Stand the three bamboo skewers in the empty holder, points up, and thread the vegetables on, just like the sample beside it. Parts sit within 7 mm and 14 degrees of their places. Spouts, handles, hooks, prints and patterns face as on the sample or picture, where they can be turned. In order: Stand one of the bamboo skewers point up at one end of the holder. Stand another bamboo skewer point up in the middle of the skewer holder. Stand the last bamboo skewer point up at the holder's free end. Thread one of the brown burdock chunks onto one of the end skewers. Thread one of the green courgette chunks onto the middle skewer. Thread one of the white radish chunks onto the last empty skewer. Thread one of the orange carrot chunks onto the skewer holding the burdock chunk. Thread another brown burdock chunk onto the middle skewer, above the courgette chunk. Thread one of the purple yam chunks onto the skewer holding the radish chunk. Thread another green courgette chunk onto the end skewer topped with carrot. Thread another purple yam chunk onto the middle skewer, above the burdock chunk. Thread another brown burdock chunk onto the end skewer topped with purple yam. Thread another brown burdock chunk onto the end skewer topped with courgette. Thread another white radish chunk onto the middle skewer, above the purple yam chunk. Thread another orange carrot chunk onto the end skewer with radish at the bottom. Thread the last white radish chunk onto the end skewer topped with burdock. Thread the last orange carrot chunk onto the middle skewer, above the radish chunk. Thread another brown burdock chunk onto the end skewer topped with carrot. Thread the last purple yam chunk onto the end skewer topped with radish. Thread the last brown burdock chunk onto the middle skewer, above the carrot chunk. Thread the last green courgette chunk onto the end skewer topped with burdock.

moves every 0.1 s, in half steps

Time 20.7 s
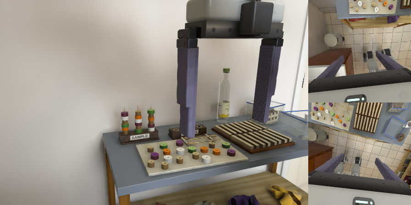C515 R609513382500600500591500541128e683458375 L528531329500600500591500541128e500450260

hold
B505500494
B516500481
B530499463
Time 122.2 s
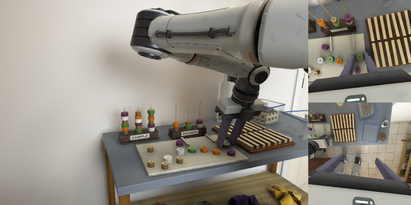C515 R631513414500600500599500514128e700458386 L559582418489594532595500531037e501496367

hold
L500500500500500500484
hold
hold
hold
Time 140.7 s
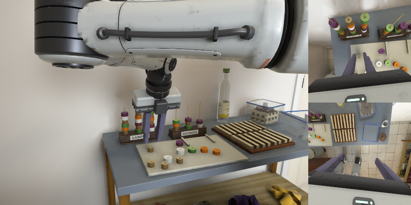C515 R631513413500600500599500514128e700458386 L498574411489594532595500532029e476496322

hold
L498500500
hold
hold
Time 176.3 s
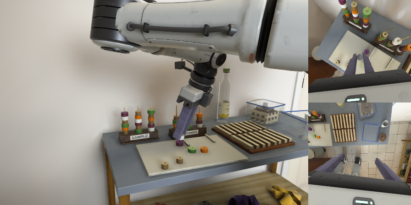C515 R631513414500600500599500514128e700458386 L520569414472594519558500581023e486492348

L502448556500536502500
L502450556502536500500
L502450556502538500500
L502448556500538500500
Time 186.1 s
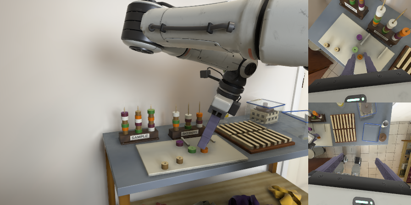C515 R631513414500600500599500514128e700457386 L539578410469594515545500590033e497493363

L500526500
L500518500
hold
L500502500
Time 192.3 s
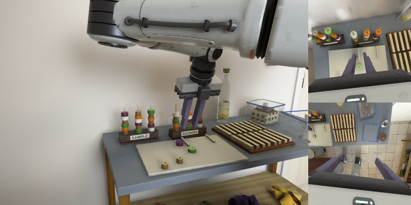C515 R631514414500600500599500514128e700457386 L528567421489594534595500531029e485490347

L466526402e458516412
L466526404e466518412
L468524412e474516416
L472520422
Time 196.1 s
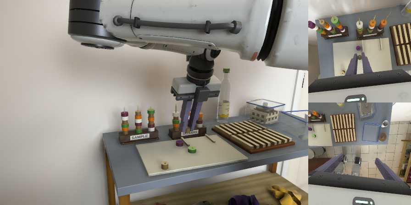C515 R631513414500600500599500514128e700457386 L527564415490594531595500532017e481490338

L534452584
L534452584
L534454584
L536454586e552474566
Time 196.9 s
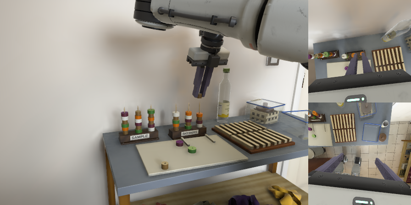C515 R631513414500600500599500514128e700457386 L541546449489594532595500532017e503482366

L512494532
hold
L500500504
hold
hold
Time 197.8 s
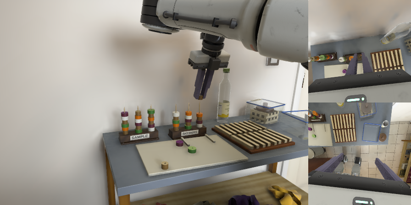C515 R631513414500600500599500514128e700457386 L543550452489594532595500532017e506484369

L500544498e498510500
L502554494
L500566490496500500500
L496574488492500500500
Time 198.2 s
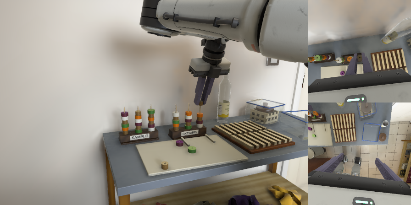C515 R631513413500600500599500514128e700457386 L543556452489593534595499532017e505486369

L496568488490500500500
L496558488490500500500
L498546490
hold
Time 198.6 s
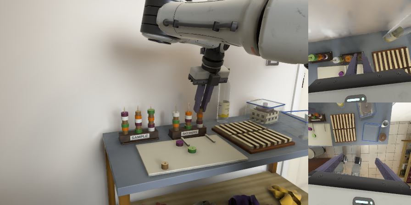C515 R631513413500600500599500514128e700457386 L543562451489594532595500532017e506489370

hold
hold
L498514496496500500500
L500504500498500500511
L500500502500500500500
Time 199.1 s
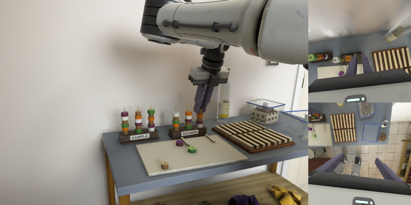C515 R631513413500600500599500514128e700457386 L543563451489594532595500532017e506489370

hold
hold
L500500498
L504496488
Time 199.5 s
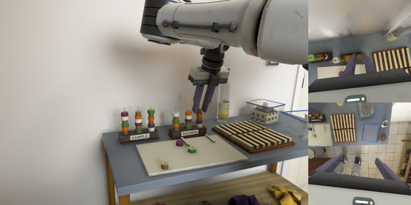C515 R631513414500600500599500514128e700457386 L543563451489594532595500532028e505489370

L508494476
L508492462500496500500
L506494452500490500506e482484482
L498502452500480500500
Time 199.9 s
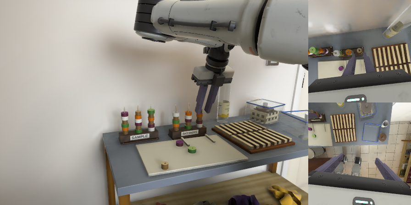C515 R631513414500600500599500514128e700457386 L544561443488594532594500535028e502487367

L488510454500472500500
L482514458498466500500
L478514460498462500500
L478516462500462500500
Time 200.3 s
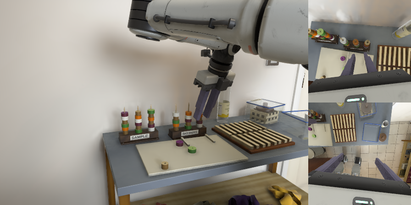C515 R631513414500600500599500514128e700457386 L541564434481594528582500557034e500487365

L476516466500462500500
L474516470498462500500
L472516472498464500500
L472516476500464500500e496502496
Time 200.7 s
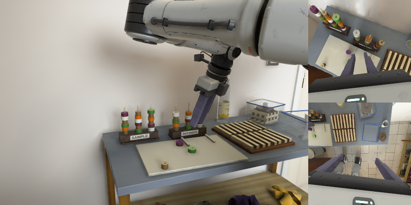C515 R631513414500600500599500514128e700457386 L535567427474594521563500578034e498489364

L472516480500462500500
L470514482500462500500
L468516482500462500500
L468514486500462500500
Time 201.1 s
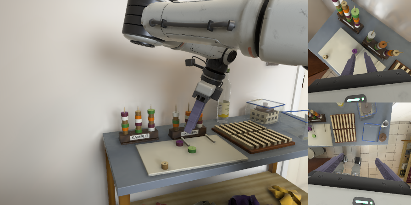C515 R631513414500600500599500514128e700457386 L529570423469594513539500592034e497490363

L468514490500464500500
L470514492500466500500
L472512494500470500500
L480508496500478500500
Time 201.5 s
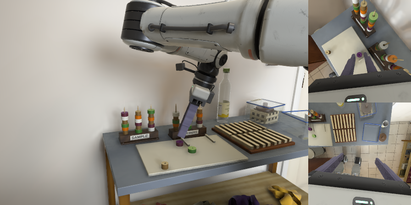C515 R631513414500600500599500514128e700457386 L522573421467594505514500599034e497492363

L488506498500488500500e502496502
L496502500500494500500
hold
hold
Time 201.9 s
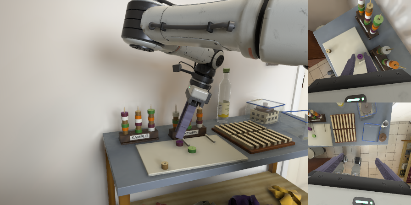C515 R631513414500600500599500514128e700457386 L520574421467594502507500600034e497492363

hold
L498508500
L498518500500500502500
L498526500
L500530500
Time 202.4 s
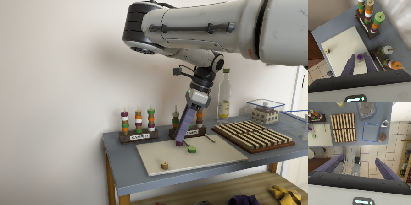C515 R631513414500600500599500514128e700457386 L520577421466594502507500600034e498493364

L500526500
L500518500
L500508500
hold
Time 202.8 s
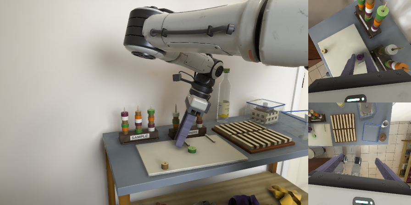C515 R631513414500600500599500514128e700457386 L520581421466594502507500600034e498495364

hold
L500500500500500500484
hold
hold
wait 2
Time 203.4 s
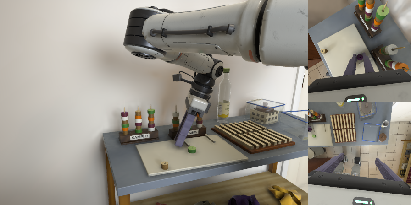C515 R631513414500600500599500514128e700457386 L520581421466594502507500600024e498495364

hold
hold
L500500500500500500493
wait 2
L500486500500500500490
L500472500500502500500
L500458502500506500500
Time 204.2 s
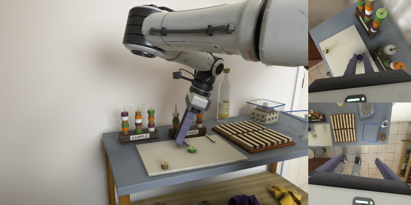C515 R631513414500600500599500514128e700457386 L520579421466594503508500600023e498494364

L500450506500510500500
L500452512500518500500
L502462518500528500500e496474492
L500468522500534500500e496476492
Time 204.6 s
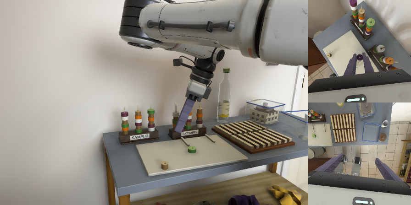C515 R631513414500600500599500514128e700457386 L520569424466594508522500598023e496489362

L500468522500536500500e494488492
L500468522500538500500e492490490
L500472522500538502500e492486488
L500470524500538500500
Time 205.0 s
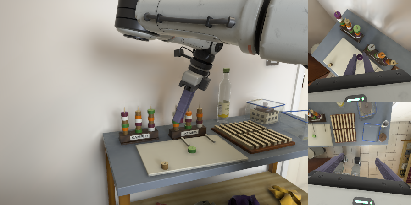C515 R631513413500600500599500514128e700457386 L520562428469594517548500588023e495486359

L500470522500538500500
L500468524500538500500
L500470522500538500500
L500470522500538500500
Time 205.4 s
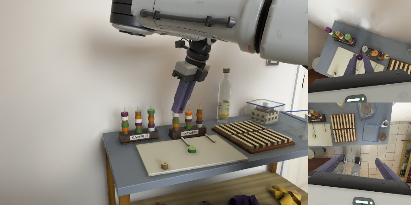C515 R631513414500600500599500514128e700457386 L521555433476594524571500570023e493485357

L500470524500538500500
L500470524500538500500
L500470524502536500500
L498472524502534500500
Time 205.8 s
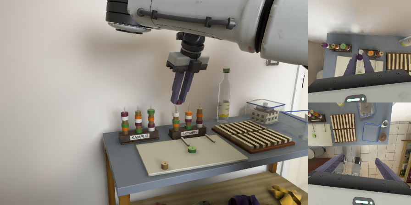C515 R631513414500600500599500514128e700457386 L521549439484594531588500547023e491484355

L496478524500530500500e502488500
L496486524500522500500e506490506
L496492522500512500500
L496498512
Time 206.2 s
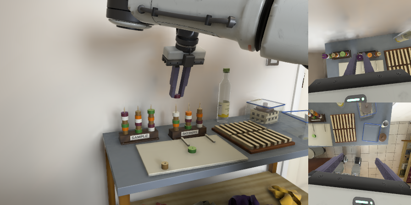C515 R631513414500600500599500514128e700457386 L520545444489594533595500532023e492482355

hold
hold
L500512500
L500526500
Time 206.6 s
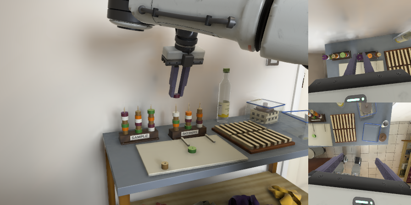C515 R631513413500600500599500514128e700457386 L520546444489594533595500532023e492483355

L498534500
L498534500500502500500
L500536498
L502542494498500500500
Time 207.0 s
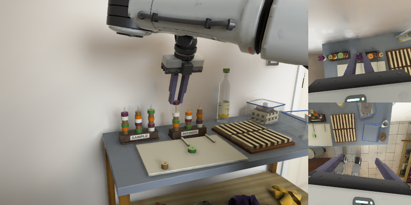C515 R631513413500600500599500514128e700457386 L520552444489593534595500531023e491485355

L500560488492498500500
L498574486
L496582484488500500500
L496570484488500500490
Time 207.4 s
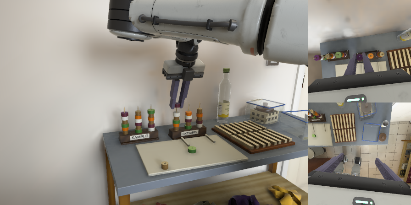C515 R631513413500600500599500514128e700457386 L520557444489593534595500532022e491488356

L496564486488500500490
L496556488490500500490
hold
hold
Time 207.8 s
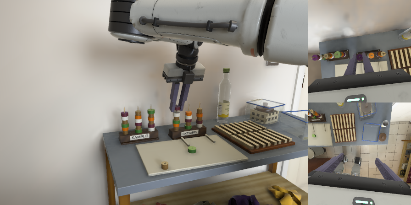C515 R631513413500600500599500514128e700457386 L520559443488594533595501532022e492489356

hold
hold
L498524494496500500500
L500504498500500500512e498492496
L500500502
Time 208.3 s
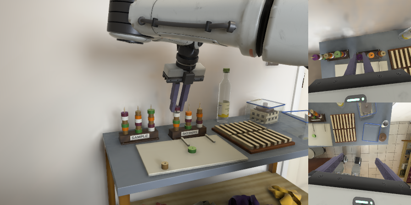C515 R631513413500600500599500514128e700457386 L520559443488594533595501531022e491488356

hold
hold
L500498500
L500494500498500500500
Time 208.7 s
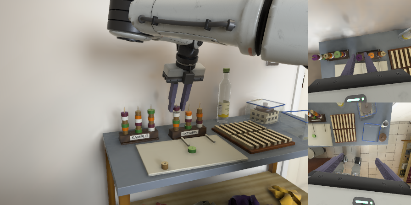C515 R631513414500600500599500514128e700457386 L520559443488594533595501532034e492488356

L500488500496500500500
L500488498490500496500
L502490496484500494500
L500490496476500492500
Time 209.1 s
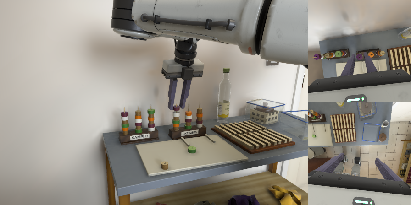C515 R631513413500600500599500514128e700457386 L520556443490596526595501532034e494486358

L502488496470500490500
L502490496472500488500
L502490496476500490500
L502492496482500494500
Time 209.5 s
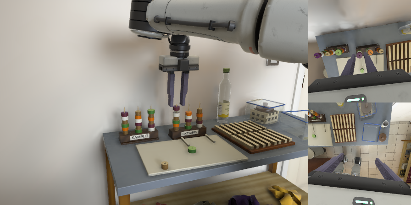C515 R631513414500600500599500514128e700457386 L520554442498600505595500531034e501486366

L502494498488500496500
hold
hold
hold
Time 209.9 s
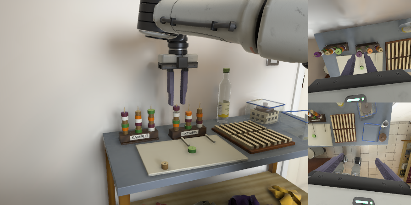C515 R631513414500600500599500514128e700457386 L521553442500600500595500531034e504486369

L500500500500500500475
hold
hold
hold
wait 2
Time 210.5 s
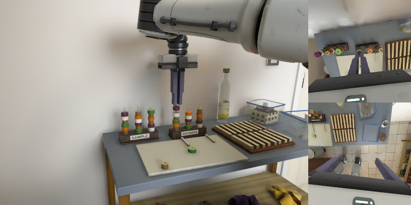C515 R631513414500600500599500514128e700457386 L521553442500600500595500531008e504486369

hold
hold
L500508500
L498518498
L498526498498500500500
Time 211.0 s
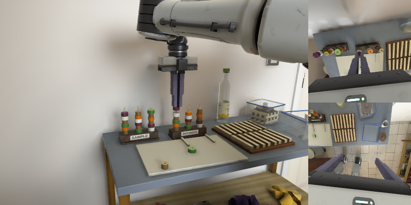C515 R631513414500600500599500514128e700457386 L521555442500600500595500531008e504487368

L498530498
L498542494
L496556492494502500500
L494564490
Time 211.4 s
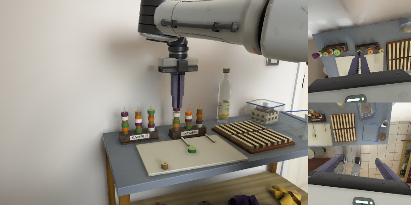C515 R631513413500600500599500514128e700457386 L521557442500600501595500531008e504488369

L494566490e500520502
hold
hold
hold
L498526496496500500508
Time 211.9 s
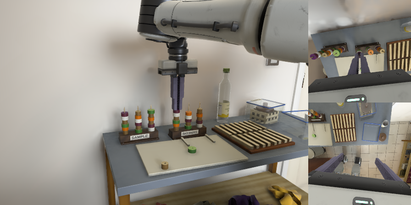C515 R631513413500600500599500514128e700457386 L521558442500600501595499531008e504488369

L500502496500500500500
L504496488
L508496478
L512496464
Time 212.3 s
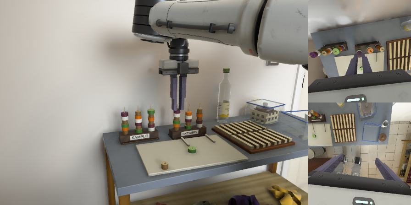C515 R631513414500600500599500514128e700457386 L522557439500600501595499530016e501488366

L510500450502500500513
L500508434506500502500e448490440
L488518424510500504500e440498424
L478528418512500504500e438510412
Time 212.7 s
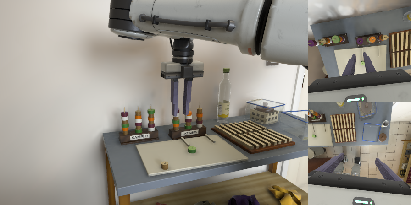C515 R631513414500600500599500514128e700457386 L521559426498600506595500531029e490487354

L472534414514500504500
L470534414516500506500
L470534414516500506500
L470534414516500506500
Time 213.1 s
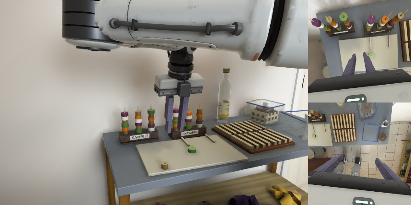C515 R631513414500600500599500514128e700457386 L515566408494598519595500531029e479492332

L472532416516500506500
L474530422514500506500
L476526432512500504500
L484520452508500502500
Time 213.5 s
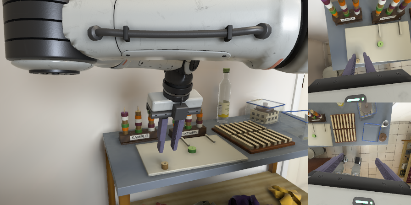C515 R631513413500600500599500514128e700457386 L509573391490595530595500531029e475497308

L490512472504500502500
L496506488
L498502496
L500500500500500500500
L500500500
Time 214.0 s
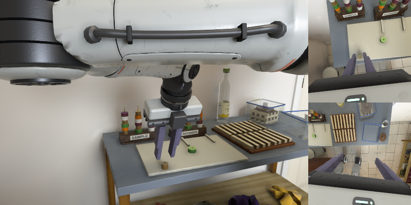C515 R631513414500600500599500514128e700457386 L507574387489594533595500531029e475497303

L500502500
L500508500500498500500
L500516500
L500526500
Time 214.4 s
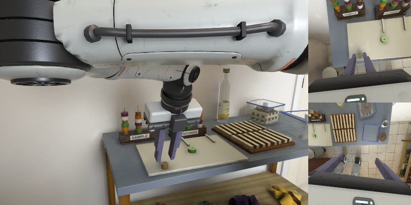C515 R631513414500600500599500514128e700457386 L507576387489594532595500532029e475498303

L500530500
L500526500
L500518500
hold
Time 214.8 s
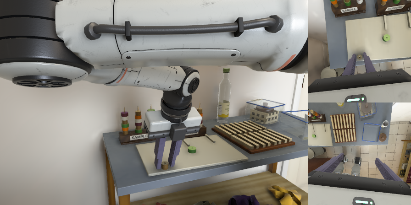C515 R631513414500600500599500514128e700457386 L507581387489594532595500532029e475498305

L500502500
hold
hold
L500500500500500500485
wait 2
